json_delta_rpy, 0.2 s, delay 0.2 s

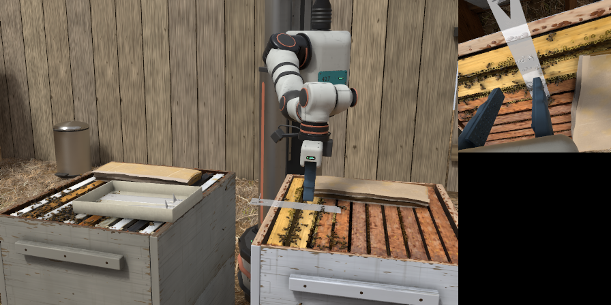R 518 -364 644, -2 -3 -100, -79 62 0, 56. Camera 1416 -1017 987, -87 43 -23, 44 90 0

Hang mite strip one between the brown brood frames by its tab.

{"arm": {"position": {"x": -19.3, "y": -23.9, "z": 6.3}, "rotation": {"roll": 5.3, "pitch": -3.7, "yaw": 1.0}}}
